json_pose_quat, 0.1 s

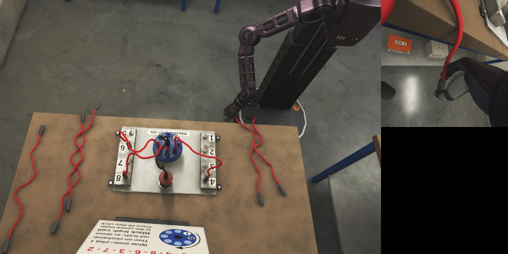R 319 -430 742, -30 5 -95, 70 -66 -25, 34, tips 13 16 104, 20 63 106, 6 63 105, -8 33 56, -18 33 50. Base. Camera 1061 -722 2069, -44 5 -90, -5 100 8
{"arm": {"position": [0.319, -0.430, 0.742], "rotation": [0.084, -0.903, -0.401, 0.127], "gripper": 0.034, "thumb": [0.013, 0.016, 0.104], "index": [0.020, 0.063, 0.106], "middle": [0.006, 0.063, 0.105], "ring": [-0.008, 0.033, 0.056], "little": [-0.018, 0.033, 0.050]}, "base": [0.000, 0.000, 0.000]}

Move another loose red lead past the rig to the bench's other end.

{"arm": {"position": [0.318, -0.431, 0.741], "thumb": [0.012, 0.016, 0.104], "ring": [-0.008, 0.034, 0.055], "little": [-0.018, 0.032, 0.050]}}
